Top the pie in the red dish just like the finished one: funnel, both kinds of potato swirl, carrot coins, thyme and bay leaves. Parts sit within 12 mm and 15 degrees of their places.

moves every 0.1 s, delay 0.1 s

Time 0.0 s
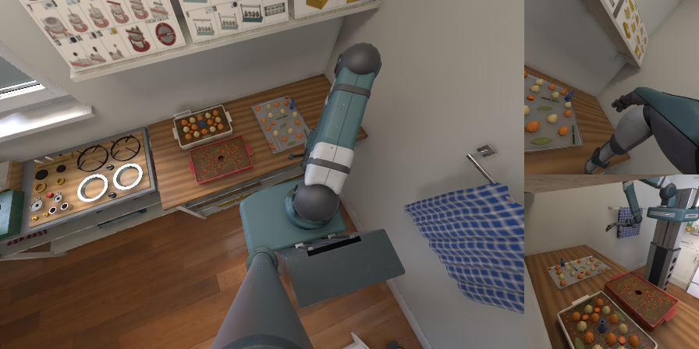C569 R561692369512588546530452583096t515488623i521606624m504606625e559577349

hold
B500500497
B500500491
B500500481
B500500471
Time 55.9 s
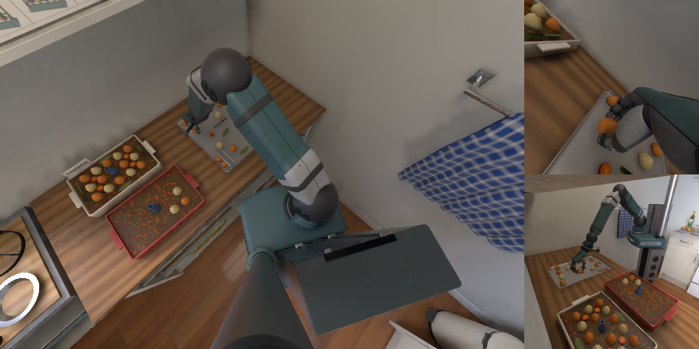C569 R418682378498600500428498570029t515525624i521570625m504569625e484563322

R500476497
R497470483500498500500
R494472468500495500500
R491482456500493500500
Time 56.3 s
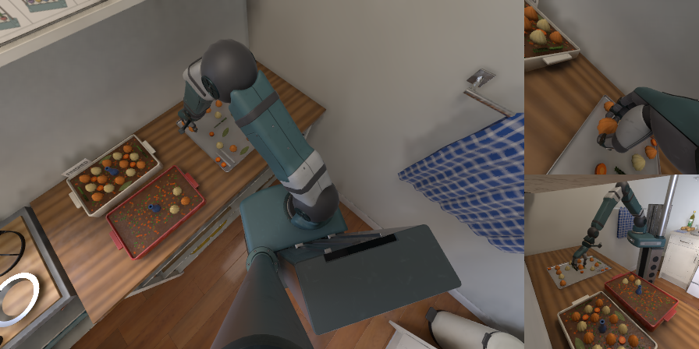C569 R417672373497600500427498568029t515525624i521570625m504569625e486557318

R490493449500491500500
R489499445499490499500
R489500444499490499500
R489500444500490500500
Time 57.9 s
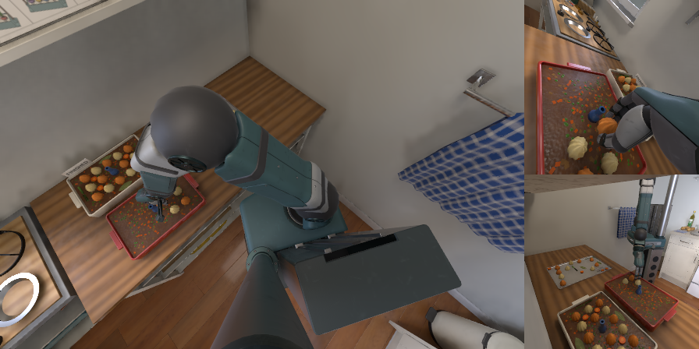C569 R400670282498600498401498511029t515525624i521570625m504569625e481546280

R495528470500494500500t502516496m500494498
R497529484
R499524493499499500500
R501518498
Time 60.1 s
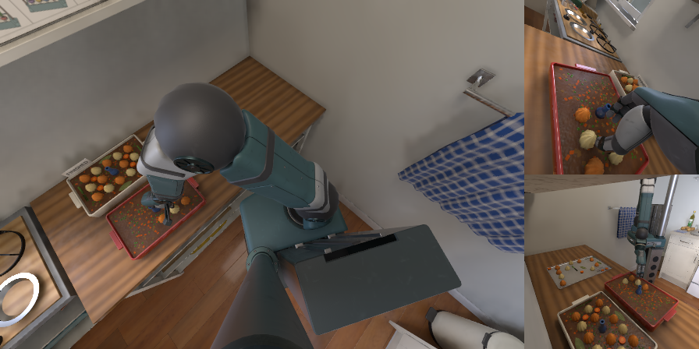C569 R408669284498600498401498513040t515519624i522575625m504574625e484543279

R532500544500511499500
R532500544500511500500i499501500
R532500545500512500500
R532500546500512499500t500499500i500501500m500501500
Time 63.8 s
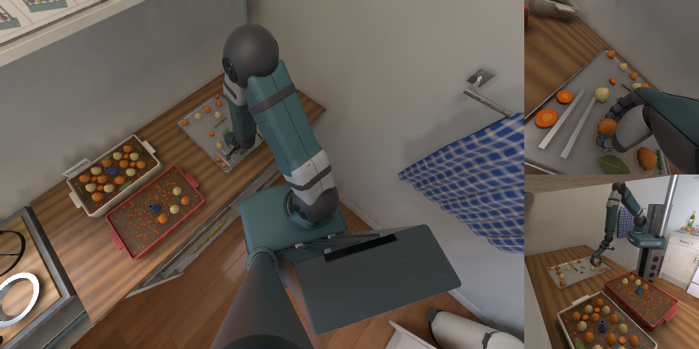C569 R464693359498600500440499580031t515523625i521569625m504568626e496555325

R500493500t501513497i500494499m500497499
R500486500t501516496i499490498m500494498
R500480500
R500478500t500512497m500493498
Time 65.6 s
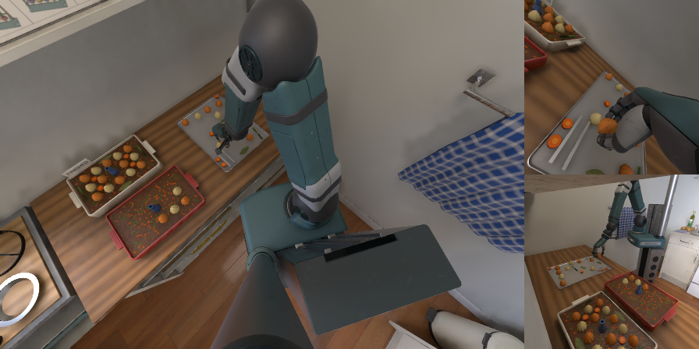C569 R456669351498600500432498573029t515525624i521569625m504568626e505538305

R459500459499486500500m500494498
R459500458499486500500t501516496
R459500458500486501500i500491497
R459501458500486501500
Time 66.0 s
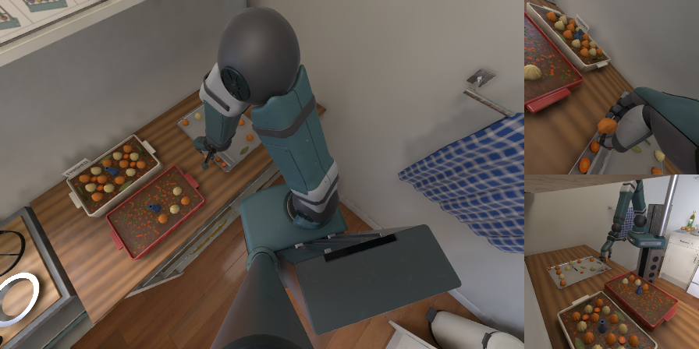C569 R439669334498600499418499558029t515525624i521569625m504568625e499538299

R459500458499487500500
R459500457499488500500
R460500457499488501500
R460500458500488501500
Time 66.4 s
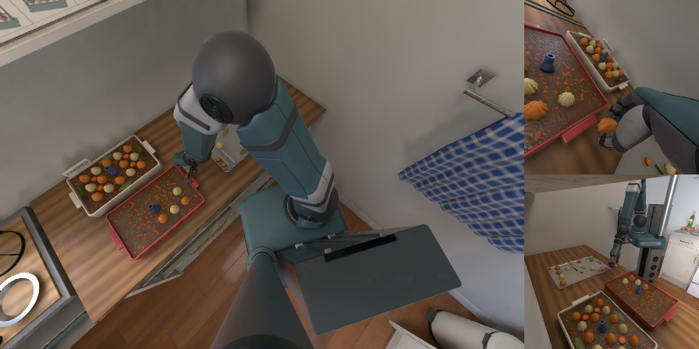C569 R423669318499600499409499541028t515525624i522569625m504568625e492540293

R460501457500489501500
R460504458499490501500
R462508460499490500500
R471519469500492500500
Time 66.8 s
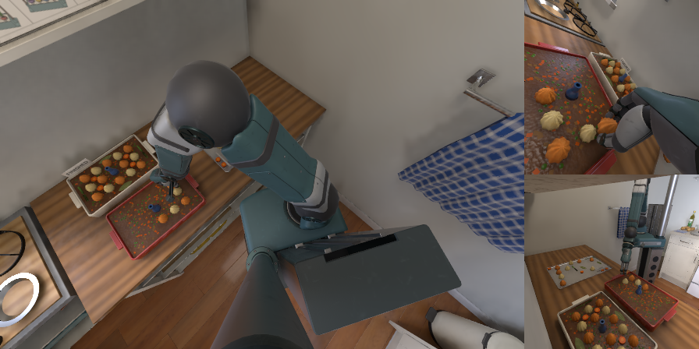C569 R406670301498600499403499525028t515525624i522569625m504568625e484544287

R482528479500495501500
R491529488
R496524495
R500518498t501513497i499492499
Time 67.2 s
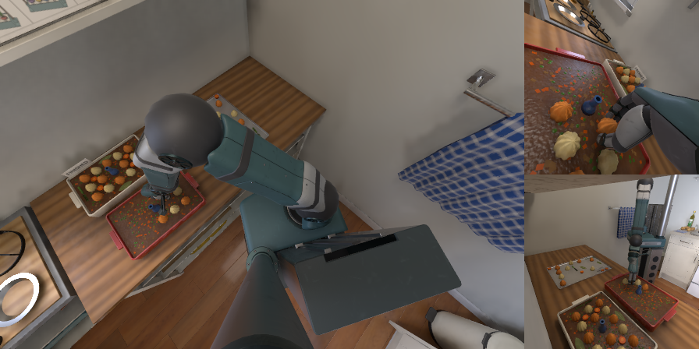C569 R398679291499600499401499517028t515525624i522569625m504568625e474553284

R500513499t501508498i499495499m500496498
R500507500t500503500i500498500m500499500
R500502500t500499500i500501500m500501500
Rt500497500i500503500m500503500
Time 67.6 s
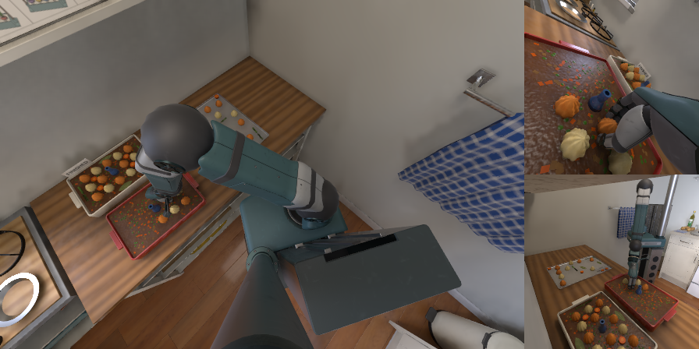C569 R397685291498600498401498517030t516524625i521569625m504568625e470557284

Rt500496500i500504500m500505500
Rt500497500
Ri500501500
hold
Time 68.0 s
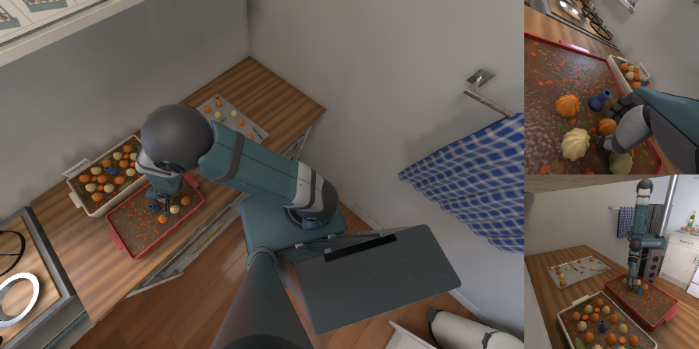C569 R397685291498600498402498517038t515520625i521573625m504573626e470557284

hold
Ri500501500
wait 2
R500490500
R501478501
R507466507500502500500
R515463514500503500500
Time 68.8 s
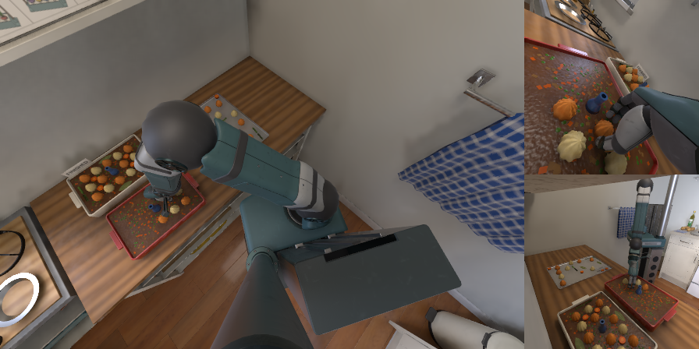C569 R397681291498600498402498517039t515520625i521574625m504574626e473554284

R524472523500506500500
R532485532500508499500t500499500i500501500m500501500
R536495536500510499500
R538499538500510500500
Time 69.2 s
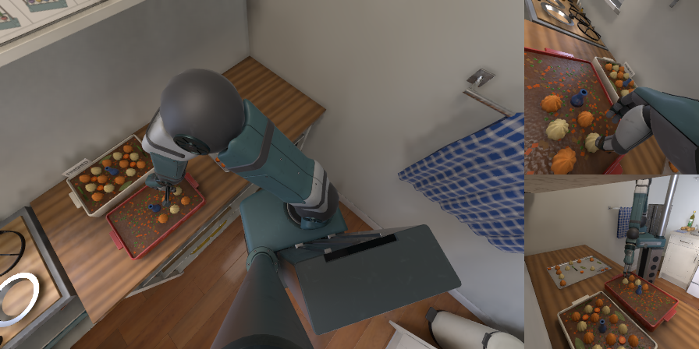C569 R407669300498600498403498525040t515520625i521574625m504574626e484544286

R539500539500511500500
R539500539500511499500t500499500m500501500
R539501539500511499500
R539501539500512499500i500501500
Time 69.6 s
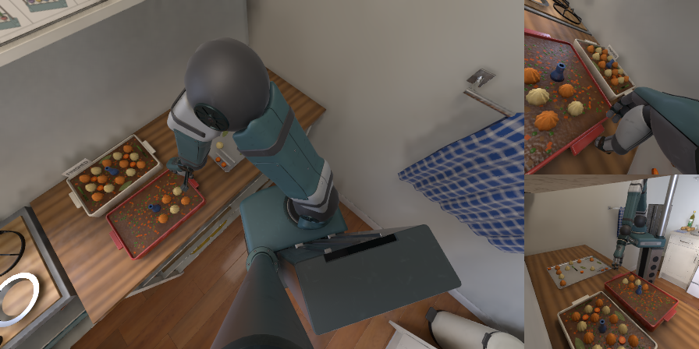C569 R423669316497600498409498541041t515519625i521575625m504575626e492540292

R539500540500513500500
R539500540501513500500t500499500
R539500540501513500500
R540500540500513499500i500501500m500501500
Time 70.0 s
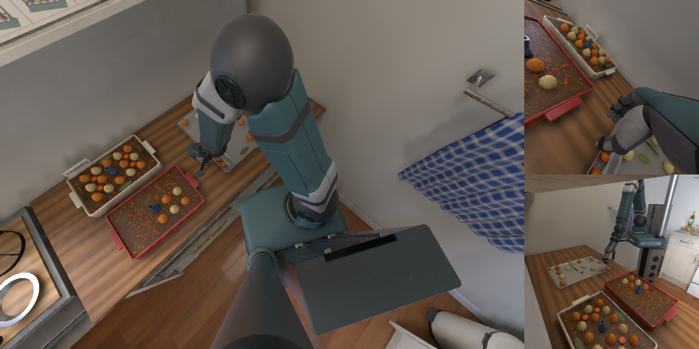C569 R439669331497600499418498557042t515518625i521576625m504576626e499538298

R540500540500514499500
R541500540500514499500t500499500
R541500540501514500500
R541501540501514500500t500499500i500501500m500501500
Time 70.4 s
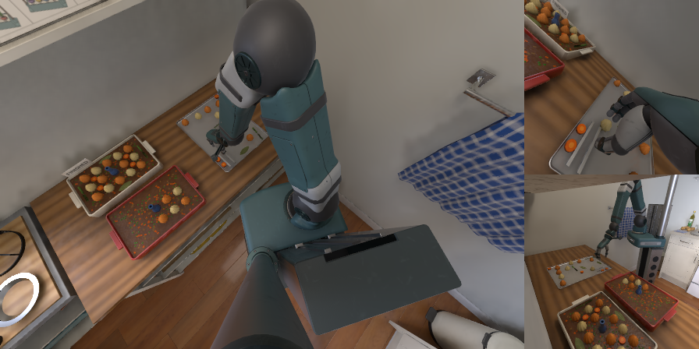C569 R455669347497600499431499572044t515518625i521577625m504576626e505537304

R541501540500514499500
R541501540500514499500t500499500
R540502539501513500500
R538506536501512500500
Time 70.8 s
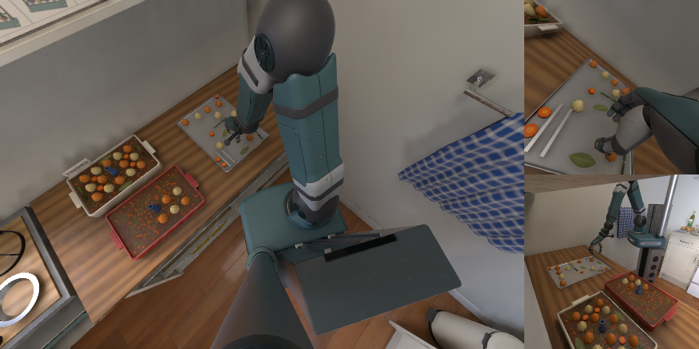C569 R471669363497600499447499585046t515517625i521577625m504577626e512537310

R530514529500509499500
R521521520500506499500
R512521511
R506517504501501500500
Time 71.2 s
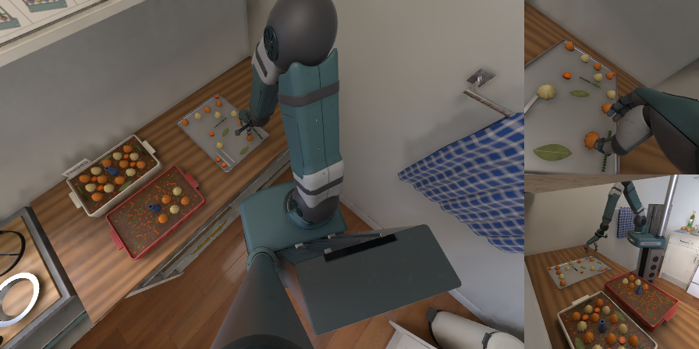C569 R482675374498600500459499591046t515516625i521577625m504577626e514541318

R502509501
hold
hold
R501500500
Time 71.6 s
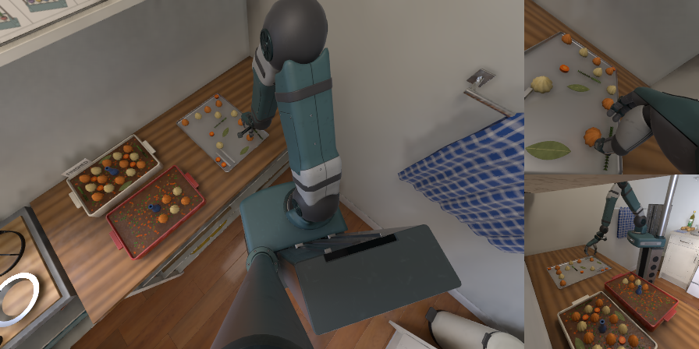C569 R484679376498600501460499592046t515516625i521577625m504577626e513545323

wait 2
R500508500
R500516500
R500521500
R500522499
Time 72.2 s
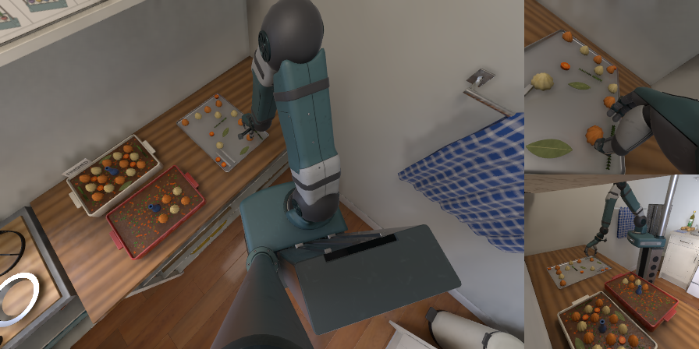C569 R484683376498600501460499592046t515516625i521577625m504577626e512547325

R500519499
R500515500t500506500i500495500m500494500
R501512500
R501509499t500506500i500495500m500494500
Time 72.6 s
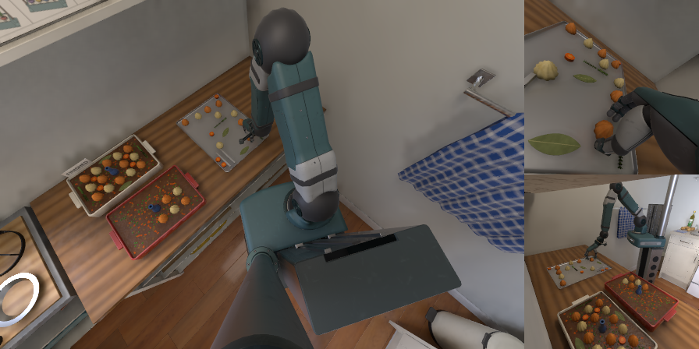C569 R484691375498600501460499592044t515517625i521576625m504576626e509553331

R500505500t500505500i500495500m500494500
Rt500505500i500495500m500494500
Rt500502500i500495500m500497500
Rt500504499i500498500m501498499
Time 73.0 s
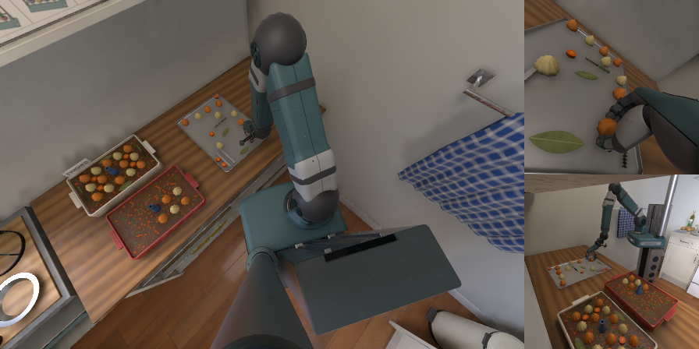C569 R484693375498600501460499592032t515522625i521570626m504569626e508555333

Rt501511497i499495498m501496498
R501500500t501517496i499492498m500495498
R500493500t501518496i499491498m500494498
R500486500
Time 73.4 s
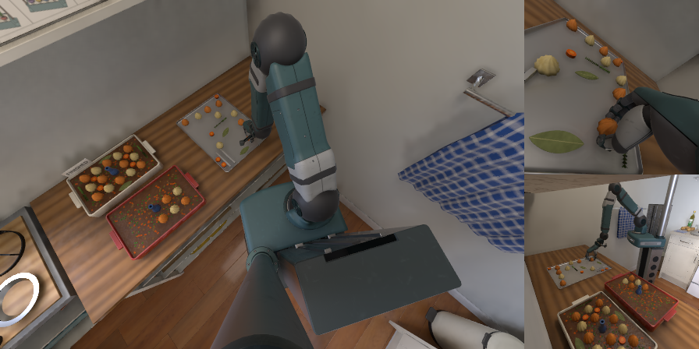C569 R484693375498600500460499592030t515524624i521569625m504568626e508555333

R500480499i500490497m501493498
R500478500t501516496
R500481500
R500486500
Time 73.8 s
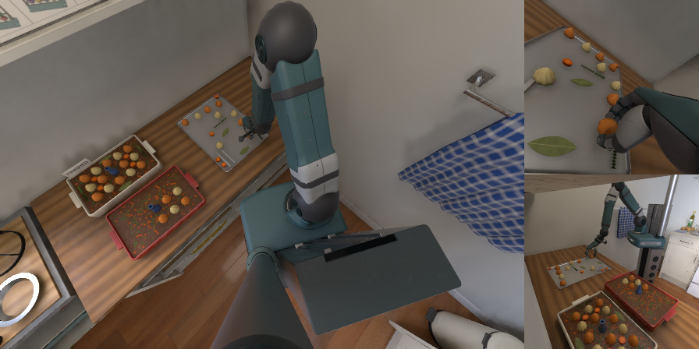C569 R484685375498600501460498592030t515524624i521568625m504568626e511549327

R500492500t501514497i499492498m500494498
Rt501511498i499494499
hold
Rm500495498
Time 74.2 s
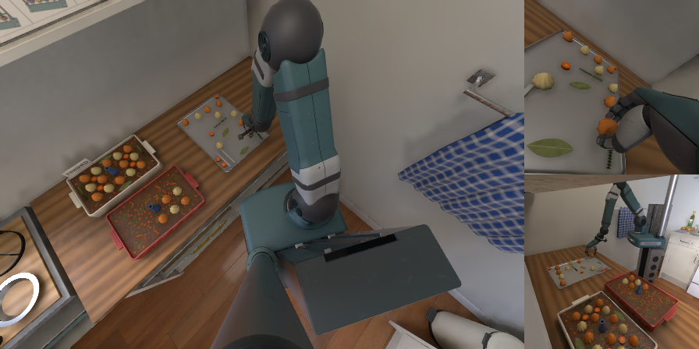C569 R484682375498600501460498592030t515523625i521569625m504568626e512546324

hold
hold
R500489500
R498477499500499500500
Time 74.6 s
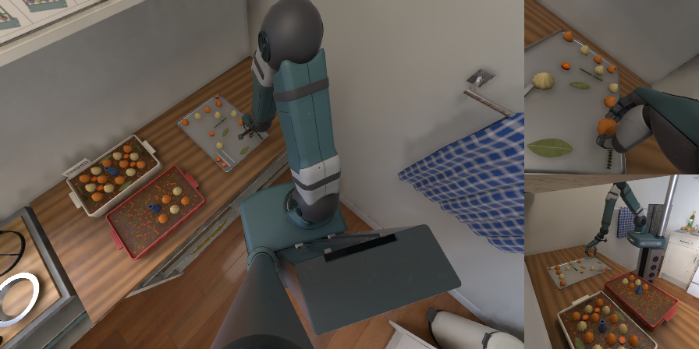C569 R484682375498600500460499592030t515523625i521569625m504568625e512546324

R487471491500496500500
R474472482500492500500
R463482474500489500500
R457493469500487500500t500514497i500492498
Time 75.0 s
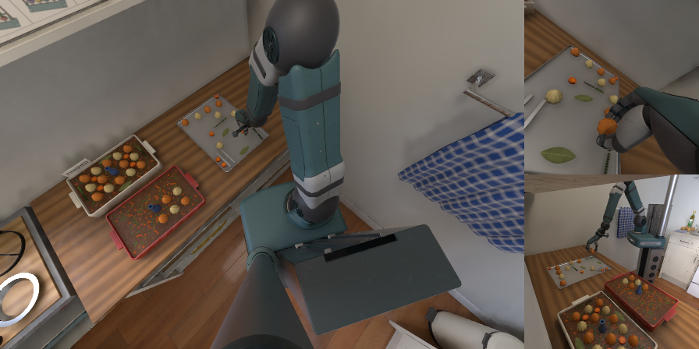C569 R477670370498600501453498588030t515523625i521569625m504568625e514539314

R453499467499486500500t500515496i500491498m500494498
R452500466499486500500t501517496i500490498
R452500465500486500500
R452500465500486501500
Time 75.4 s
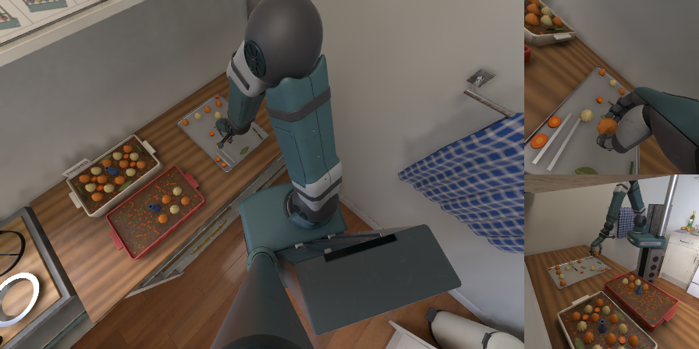C569 R458669357498600500436499577030t515524624i521568625m504568625e507538308

R452500465500486501500
R452500465500486500500
R452500464499487500500
R452500464499488501500
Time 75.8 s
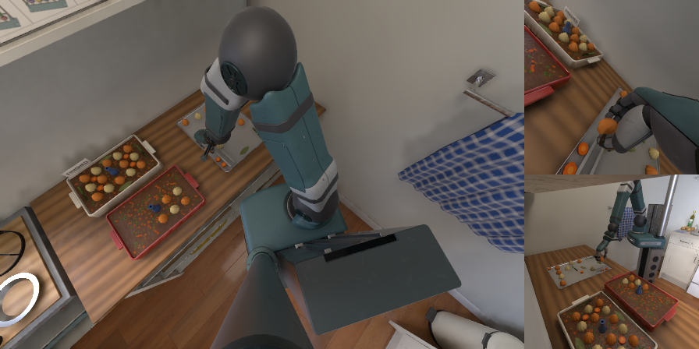C569 R439669343499600500421499562030t515524624i521568625m504568625e499539303

R452501464500488501500
R452500464500488501500
R453500464500489501500
R453500465500489501500
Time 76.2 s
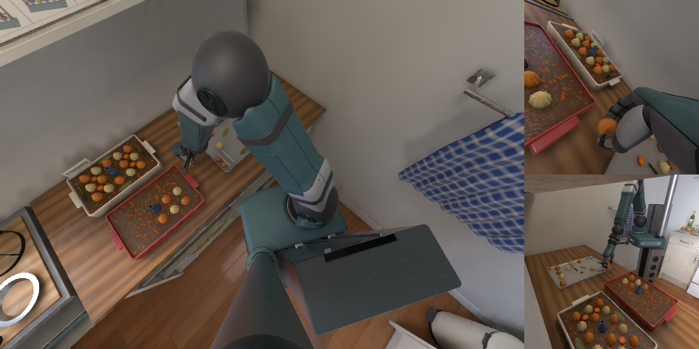C569 R419669328498600499412499547030t515524624i521568626m504568625e491542298

R453503465500490500500
R456508466499491500500
R466519473500493501500
R478528482500496501500
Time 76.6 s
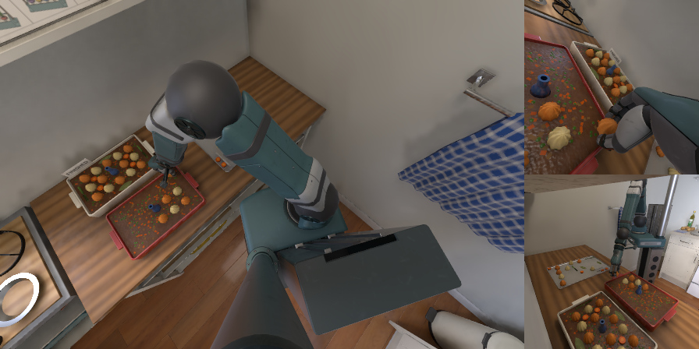C569 R401671315499600499406499534030t515524624i521568626m504568625e482548293

R488529490500498501500
R495524496
R500518498t501514497i499492498m500495499
R500513499t501509498i500495499m500497499
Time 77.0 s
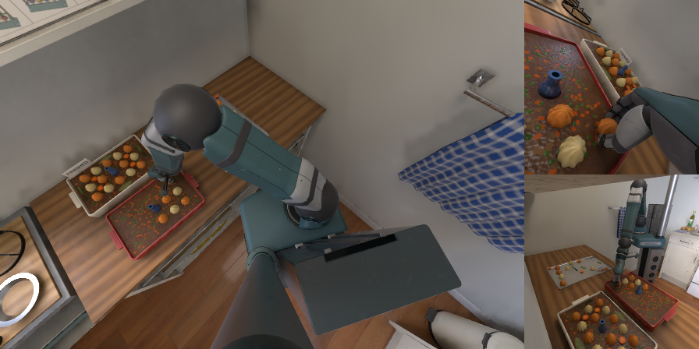C569 R396683311498600499405499531030t515524624i521568626m504568625e473556293

R500508500t500503500i500498500m500499500
Rt500499500i500501500m500501500
Rt500497500i500503500m500503500
Rt500496500i500504500m500504500
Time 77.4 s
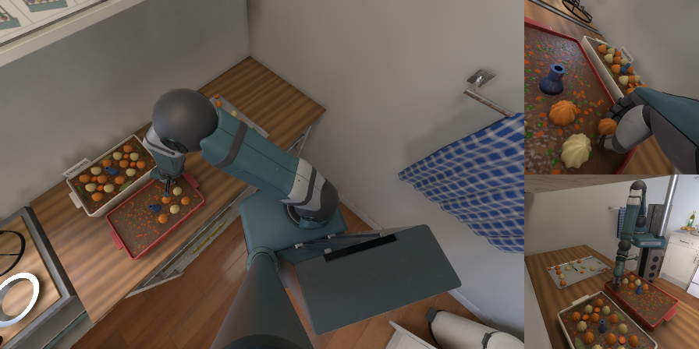C569 R396685311498600499405498531033t515522625i521570626m503570626e471559294

hold
Rt500499500i500502500m500503500
hold
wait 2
R500489500
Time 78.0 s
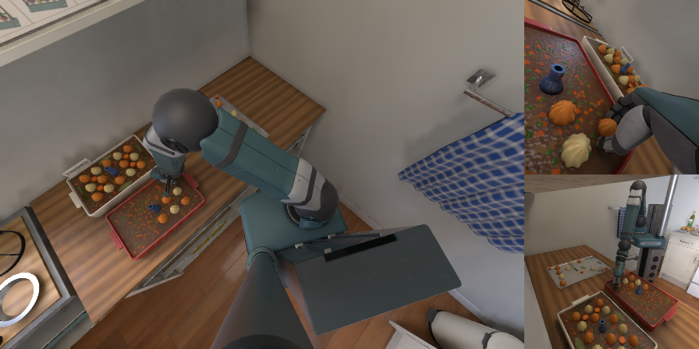C569 R396685311498600499405498531040t515519625i522574626m503574626e471559294

R501478501
R502467509500502500500
R503463519500504500500i500501500
R506472533500507499500
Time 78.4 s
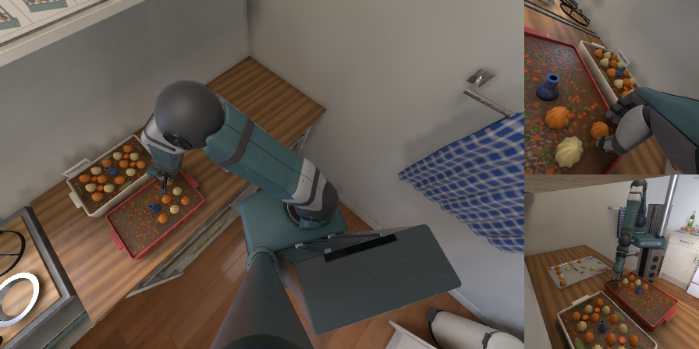C569 R397677313498600499405498532040t515519625i522574626m503574626e475553293

R508486545500509499500t500499500
R509495552500510500500
R509499554500510500500i500501500m501501500
R510500554500510500500
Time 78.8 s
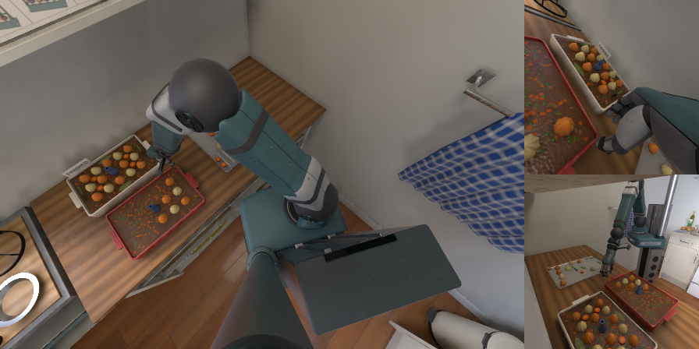C569 R399669330498600499410499543041t515519625i522575626m503574626e481550299

R510500554501509500500t500499500
R510500554501509500500
R510500554500509500500i500501500m500501500
R511500554500509500500
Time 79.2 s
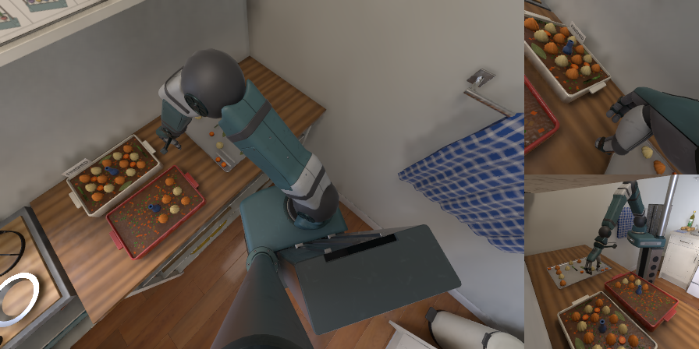C569 R403669352498600499417499555042t515518625i522575626m504575626e482554308

R510500554501508500500t500499500
R510500554501508500500
R510500554500508500500t500499500i499501500m500501500
R510499553500508500500
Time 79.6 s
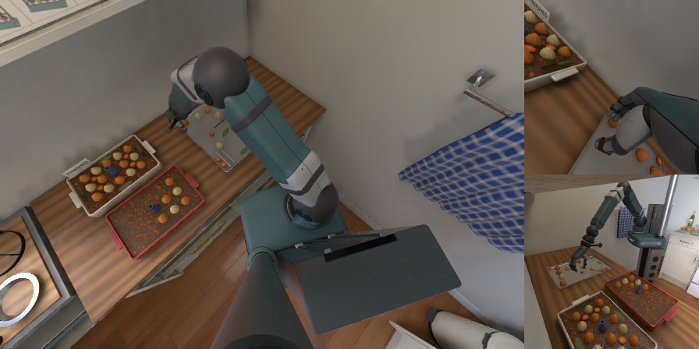C569 R407669375498600499424499565044t515517625i522576626m504576626e483559317

R511500553501507501500t500499500
R511502552501507501500
R510506549501506500500
R508514538500505500500
